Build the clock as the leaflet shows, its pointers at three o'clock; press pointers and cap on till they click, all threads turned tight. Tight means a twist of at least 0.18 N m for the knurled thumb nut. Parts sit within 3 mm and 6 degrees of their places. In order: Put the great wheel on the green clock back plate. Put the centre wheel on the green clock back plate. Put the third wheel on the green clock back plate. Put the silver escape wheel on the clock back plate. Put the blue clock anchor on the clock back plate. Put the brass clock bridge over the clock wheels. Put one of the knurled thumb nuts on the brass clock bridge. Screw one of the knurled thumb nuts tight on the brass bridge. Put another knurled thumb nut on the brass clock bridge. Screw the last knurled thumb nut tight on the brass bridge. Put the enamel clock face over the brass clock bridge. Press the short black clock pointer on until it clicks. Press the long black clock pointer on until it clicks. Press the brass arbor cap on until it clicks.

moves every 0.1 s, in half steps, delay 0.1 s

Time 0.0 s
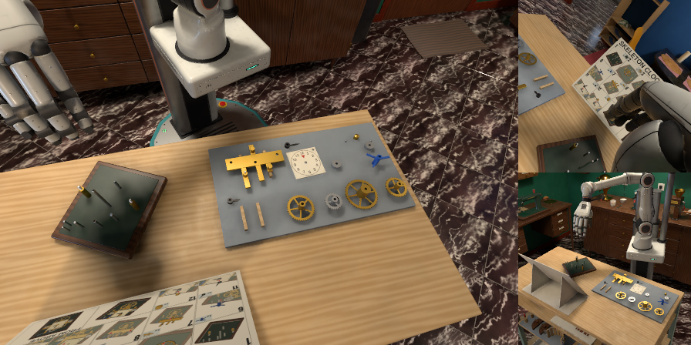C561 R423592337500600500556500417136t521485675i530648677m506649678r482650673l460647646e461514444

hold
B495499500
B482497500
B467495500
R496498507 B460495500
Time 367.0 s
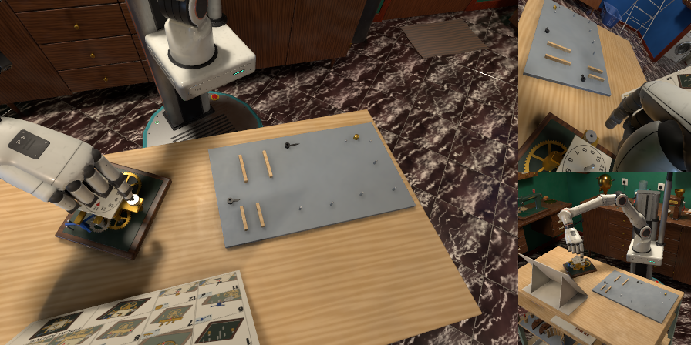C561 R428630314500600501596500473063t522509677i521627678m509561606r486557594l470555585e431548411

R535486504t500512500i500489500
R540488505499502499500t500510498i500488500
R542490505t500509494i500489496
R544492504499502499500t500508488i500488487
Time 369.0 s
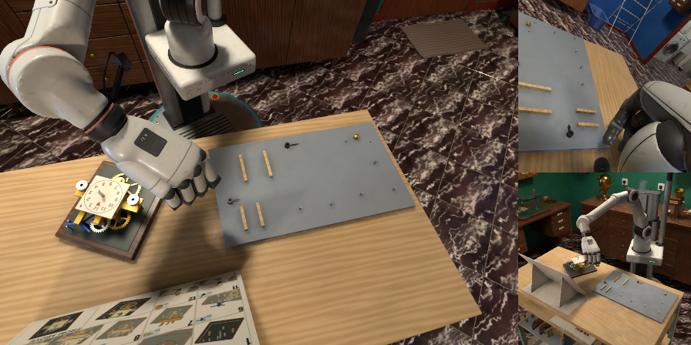C561 R475633316505600499594495466008t524546654i525587657m509561605r486557593l470555584e447540421

R540518502497502497500i500501500r500500501l500500501
R538520504
R538522504499502499500
R535524504
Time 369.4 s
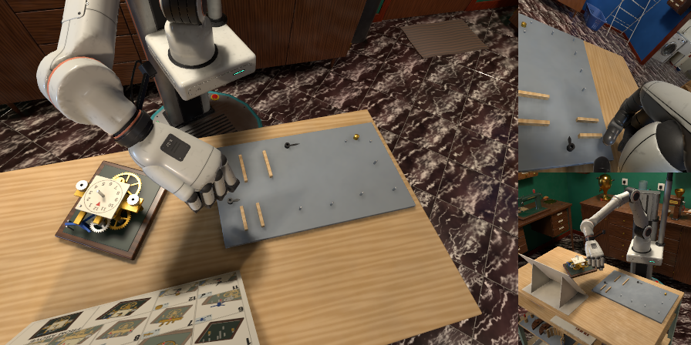C561 R482638316506600498593494465008t524546655i525588656m509562605r486557594l469555585e450540421

R530528504499502499500
R528528502497502497500
R523528503
R517528503499502499500
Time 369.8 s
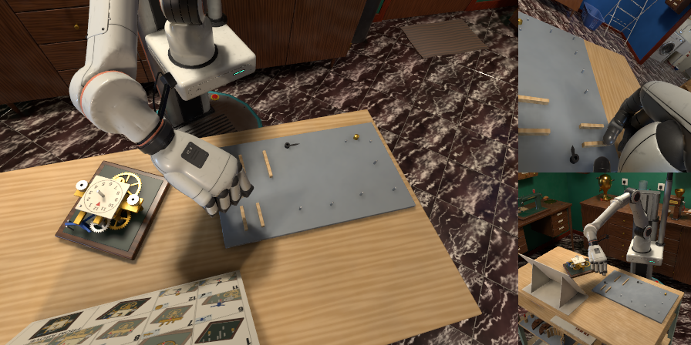C561 R489645317507600497593493463008t524546655i525588656m509562605r486557594l469555585e451540420

R514526503
R510526501
R506524503
R503520503
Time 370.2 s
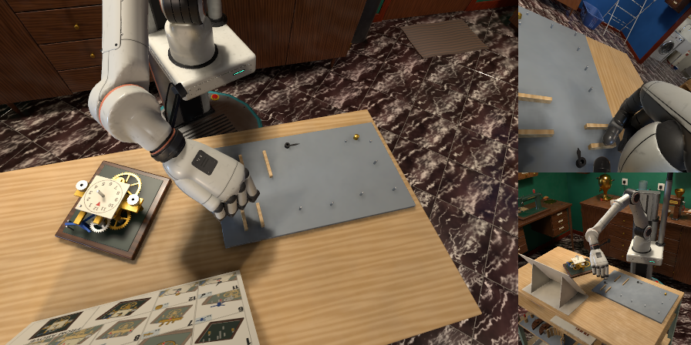C561 R491650317507600497592493463008t524546655i525588656m509562605r486557594l469555585e452542418

R503516503
R501514501
R501510501
R500504503
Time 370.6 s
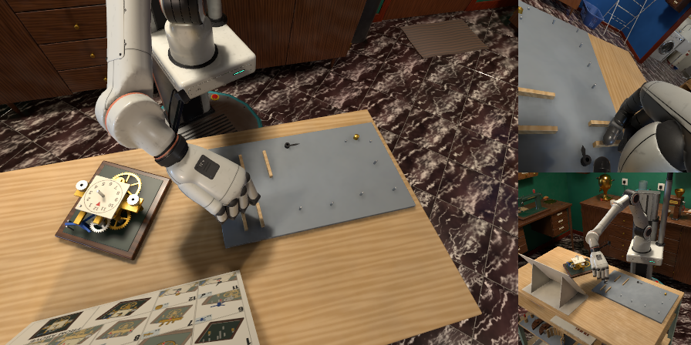C561 R491654317507600497592493463008t524546655i525588656m509562605r486557594l469555585e452542416

hold
R499498501
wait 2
R502508507
R502516513
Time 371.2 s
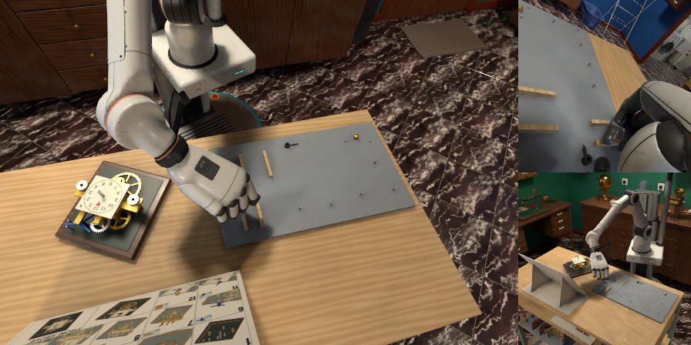C561 R491655317507600497592492463008t524546655i525588656m509562605r486557594l469555585e452542416

R502522513
R502520507499500499500
R501518504
R499514501t500503500i500497500
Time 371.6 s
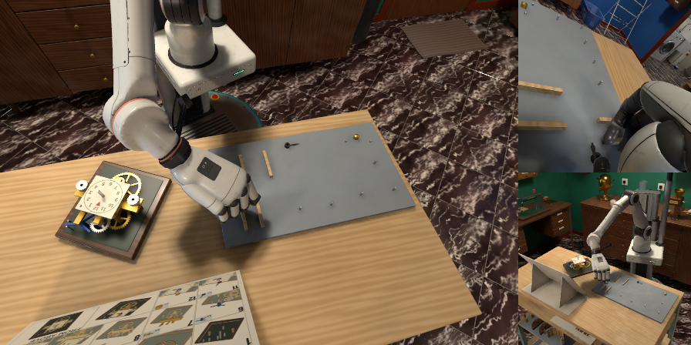C561 R492659319507600497592492463008t524546655i525588656m509562605r486557594l469555585e452543415

R499508501t500505500i500495500
R499506501
Rt500503500i501495500
Rt500502500i501495500
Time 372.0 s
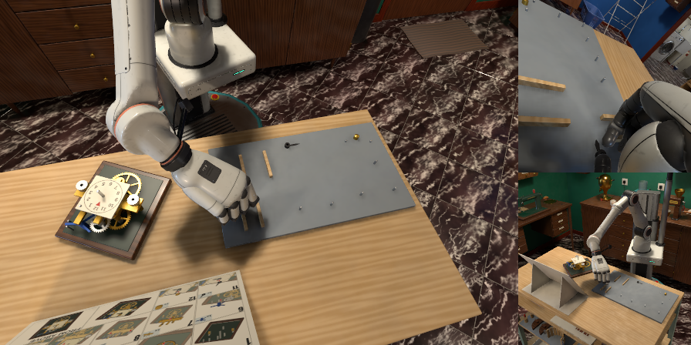C561 R491661319508600497592492463001t524550655i525584657m509562605r486557594l469555585e452543415

Rt500503500i501495500
Rt500503500i500495500
Rt500500499i500499499
Rt500502498i500497498m500500499r500500498l501500499
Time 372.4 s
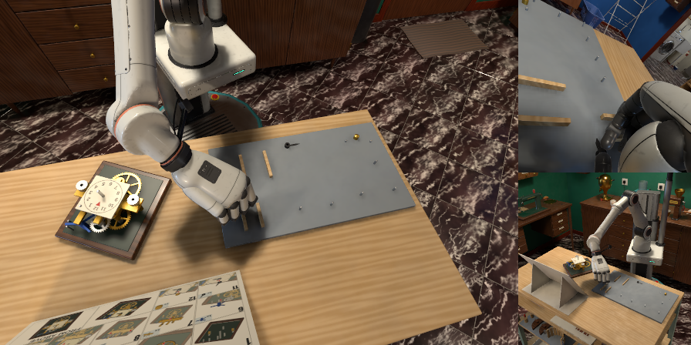C561 R491661319508600497592492463000t524552655i526580658m509562605r486557594l469555585e452543415

Rt501503498i501496497m500500496r500500496l501501496
Rt501504498i501495498m500500495r500500496
Rm500500495r500500496l501501496
Rt500503499i500497499m500500495r500500496l501501497
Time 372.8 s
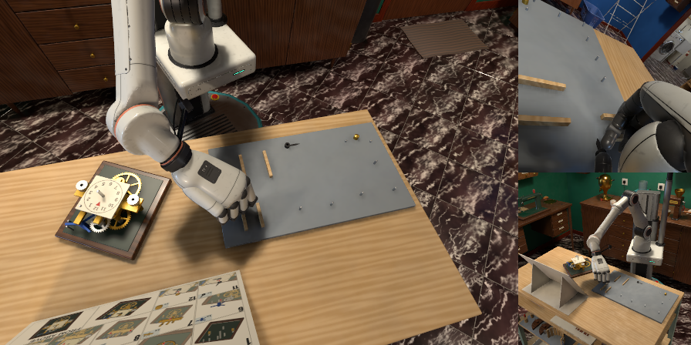C561 R491661319508600497592492463000t525551654i526580657m509562601r486557590l470556581e452543415

Rt500502499m500500496r500500496l500501497
Rm500501497r500501497
Rr499502498
hold
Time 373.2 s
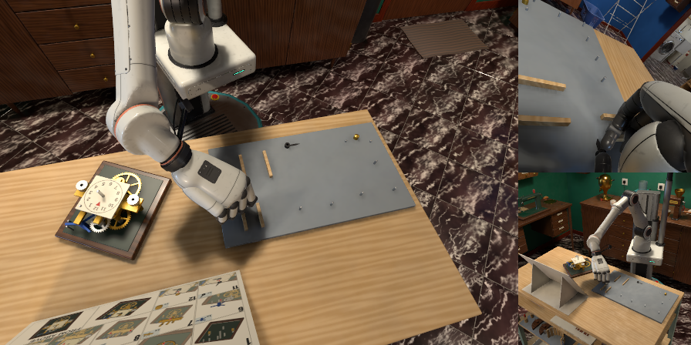C561 R491661319508600497592492463000t525551654i526579657m509563595r486558585l469558577e452543415

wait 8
R499490501
R499476501
R496454501500504500500
R493436502500512500500
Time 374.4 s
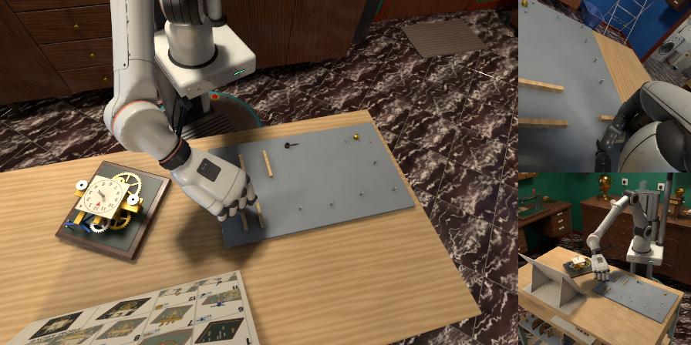C561 R491654318507600497591492460000t525551655i526579657m509563595r486558585l469558577e452542417

R479426502500532500500t500503499m500500501
R465428502500552500500i501497498m500499500
R459442502500560500500t500504499i501496498m500500499r500501499l500500499
R460458500500562500500m500501497r500501497l500501498
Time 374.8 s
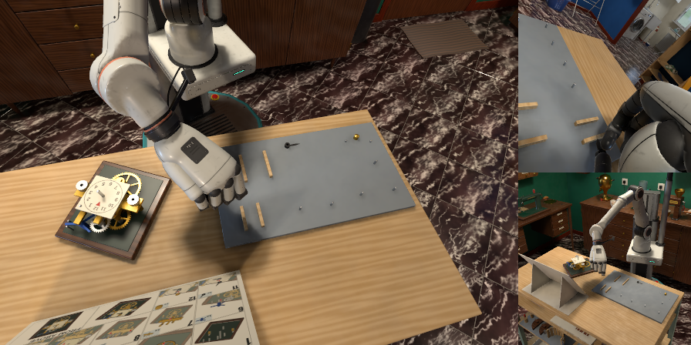C561 R485642318507600495574492434000t524551655i526579657m509562595r486559585l469558577e452535432

R463470500500560500500t500505498m500501496r500501497l501501497
R466476500500554503500i501495497m500501496r500501497l501501497
R469482500500548503500r500501497
R475486500500540503500t500506497i501494497m500500498r500502498l500501498
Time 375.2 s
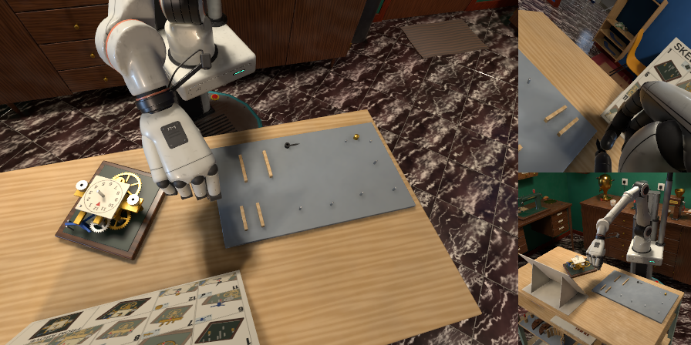C561 R477637318505600493541492409000t524551655i526579657m509564590r486560581l469559574e452532444

R476490502500534503500
R477490500499532504500
R480492500500532503500
R480492500500532503500
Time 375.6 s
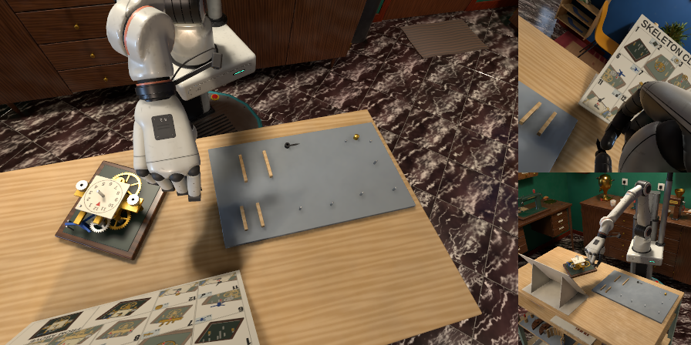C561 R472634318502600492514492401000t524551655i526579657m509564589r486561580l469560572e452532448

R477492500500534503500
R479492499500532503500
R476492499500534503500
R473492499500540503500
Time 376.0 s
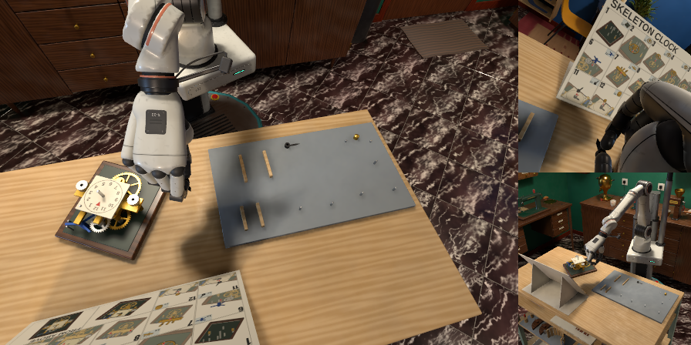C561 R467633317500600492488492401000t524551655i526579657m509564589r486561580l469560572e453532450

R472492498500544503500
R469492498500548503500
R463492498501556504500
R458492498501564504500
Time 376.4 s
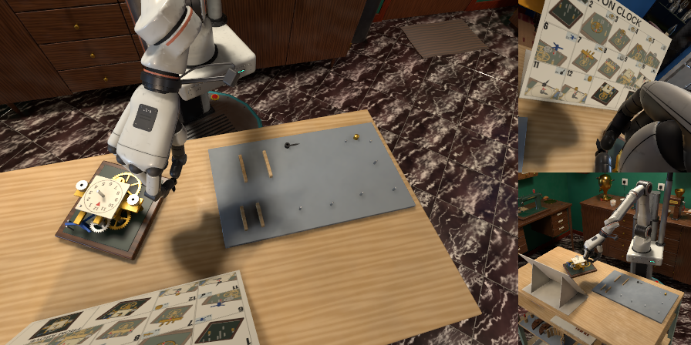C561 R459631317497600493451492413000t524551655i526579657m509564589r486561580l469560572e454532448

R459492496500566503500
R459494496500566503500
R458496498503564503500
R458500498503566503500
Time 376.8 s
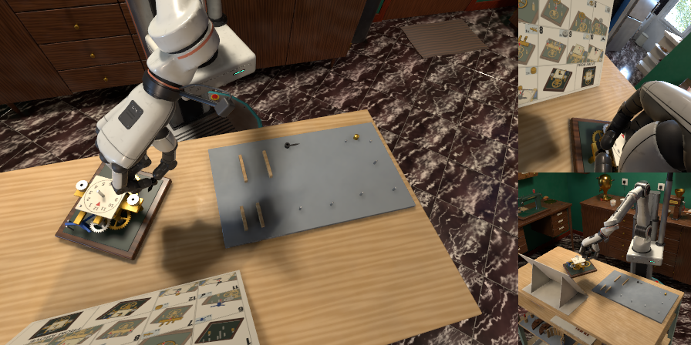C561 R450629316495600495416492446000t524551655i526579657m509564589r486561580l469560572e456534439

R458500498503566503500
R458500498503564503500
R458502498504564501500
R458504498504566501500
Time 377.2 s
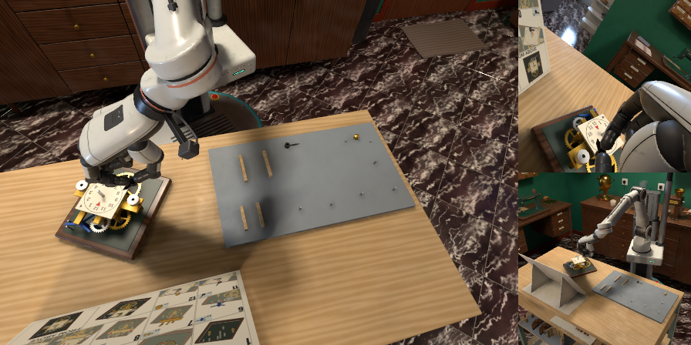C561 R442629315493600498401493486000t524551655i526579657m509564589r486561580l469560572e459539424

R456504499503566500500
R456506499503564500500
R456508499503566500500
R458512498503564500500
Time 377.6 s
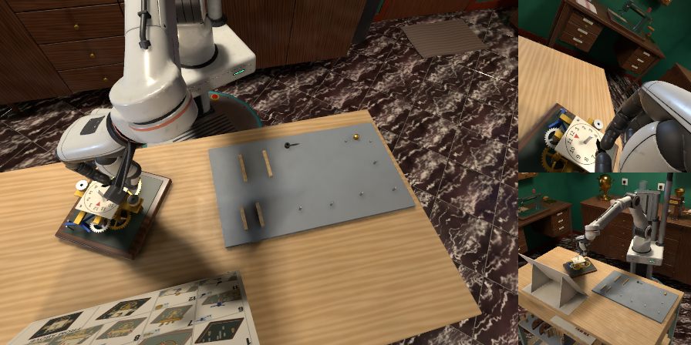C561 R431630315493600502409493540000t524551655i526579657m509564589r486561580l469560572e458548408

R456514499503566500500
R462520499503556500500
R472528500503542500500
R484526502501526499500
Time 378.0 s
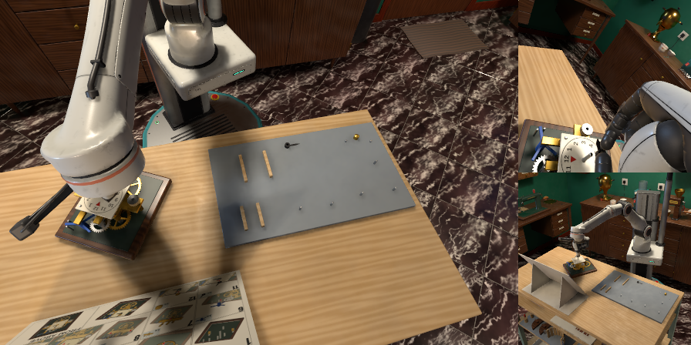C561 R424634314494600506430492571000t524551655i526579657m509564589r486561580l469560572e453560394

R494514503
hold
R500500503i501495498r499500499
Rt500504498i500497498m500500501r499500500l501499501
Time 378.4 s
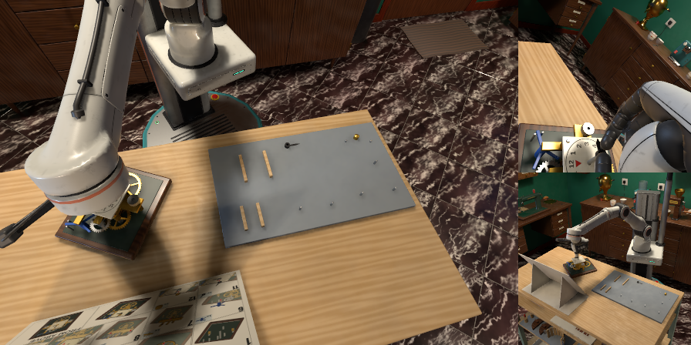C561 R424635314495600506431492572000t524552655i526579657m509564589r486561579l469560572e452561393

R500500503t500503499m500499503r500499503l501498502
R499502504500496497500m500499504r500498504l501498503
R499504504m500499504r500499504l501499503
R499504504499498499500m500500503
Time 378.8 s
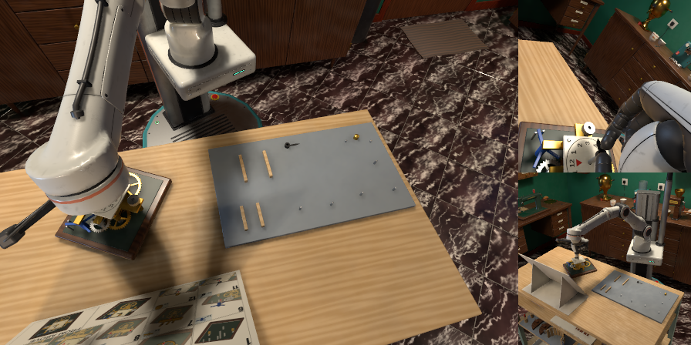C561 R423636315496600506430493571000t524551655i526579657m509562593r486559584l469558576e452561393

R500502503
R500502503
R500504503
R500508503
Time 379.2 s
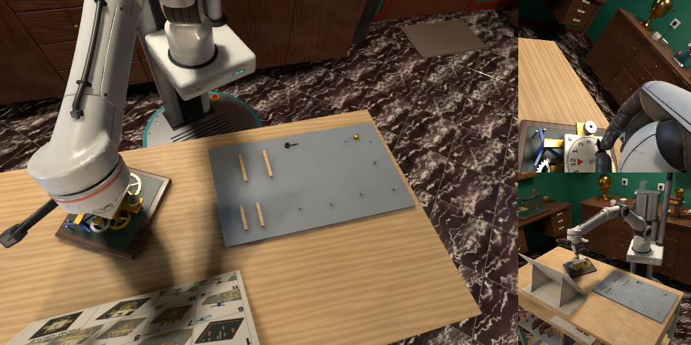C561 R423638314496600505429494571000t524551655i526579657m509562595r486560585l469558576e452561394

R500508503
R500508503
R500510503
R500510503
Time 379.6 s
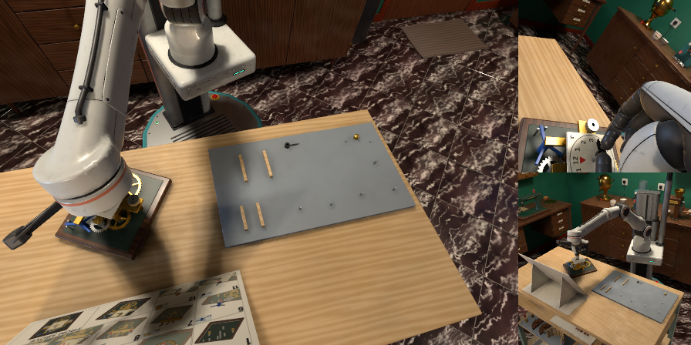C561 R424640315496600505429494571000t524551655i526579657m509562595r486560585l469558576e452561393

R500508503
R500508503i501497499m500500501r500499501l501500501
R499508501
R499506501
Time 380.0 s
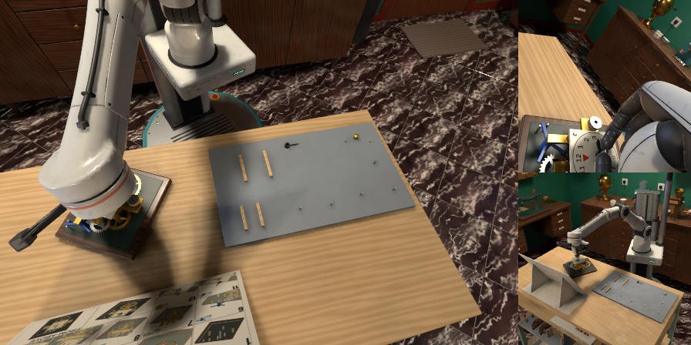C561 R423642314496600505429494571000t524552655i526580657m509562596r486559585l470557577e452561393

R500504503
R500504503
hold
Ri500496498
Rt501504498m500500499r500501498l500500499
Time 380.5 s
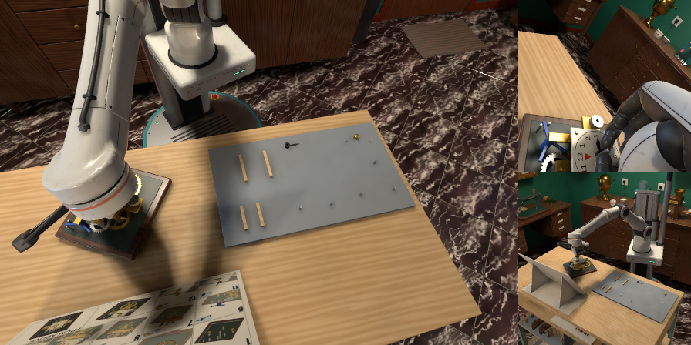C561 R423643315496600505429494571000t524552655i526580657m509562596r486559586l470557577e452561393

Ri500495498m500500498r500501497l500500498
Rt501505498m500501496r500501497l500501497
Rt502508497i502492496
Rt502512495i502489494r500501498
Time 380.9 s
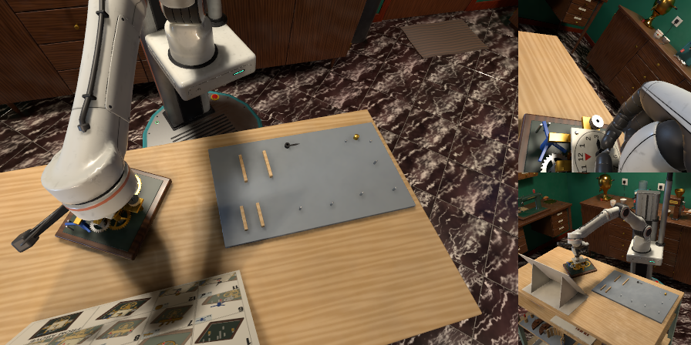C561 R423643315496600505429494571000t524552655i526579657m509563592r486560583l469558575e452561393

Rm500500498r500501498l500501499
Ri502488494l500501498
Rm500501498r499501498
hold
hold
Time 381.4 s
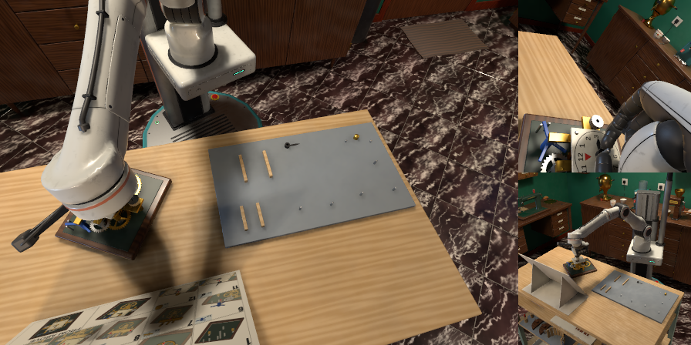C561 R423643315496600505429494571000t524552655i526579657m509564589r485561580l468559572e452561393

R500502503500496500500
R500502503500494500500
hold
hold
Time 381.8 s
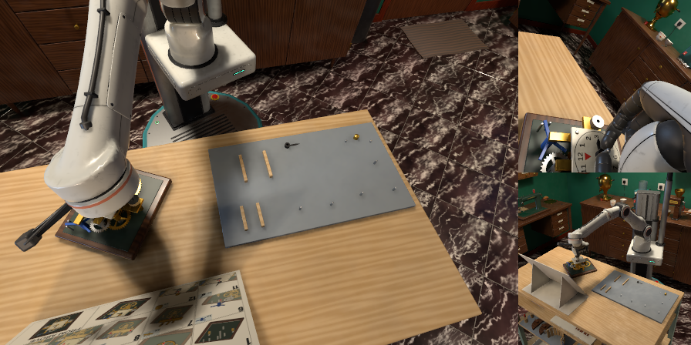C561 R423643315496600505428494569000t524552655i526579657m509564589r485561580l468559572e452561394

hold
R500506503
R500512503
R500516503
R500518503
hold
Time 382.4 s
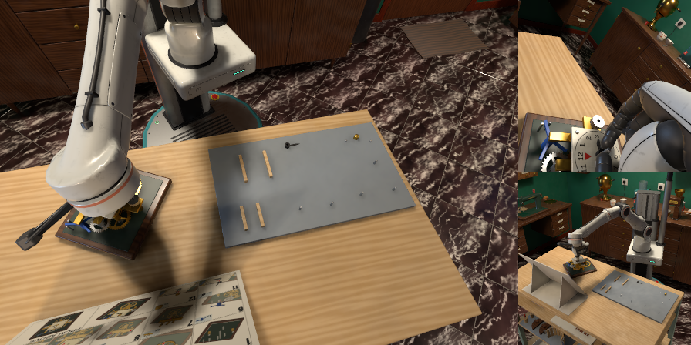C561 R424643315496600504428494569000t524551654i526579657m509564589r485561580l468559572e452560394

R499518501
hold
hold
R499518501
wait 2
R499502501
R499504501t502509497i502491496
Rt501503498i501497498
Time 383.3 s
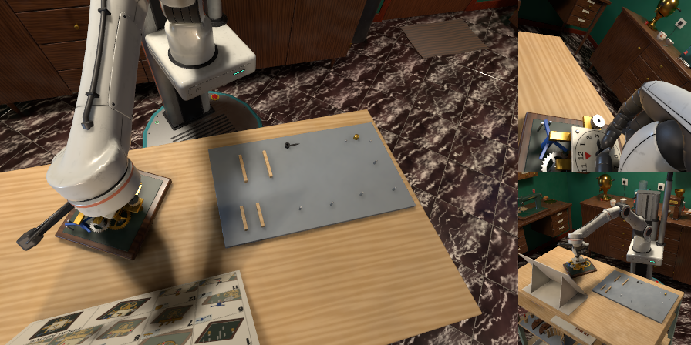C561 R424643315496600505428494569000t524552655i526579657m509564589r485561580l468559572e452561394

Rt500499500i500501500
R499506501t500498500
Rt500497500i499502500
Rt500497500i499503500
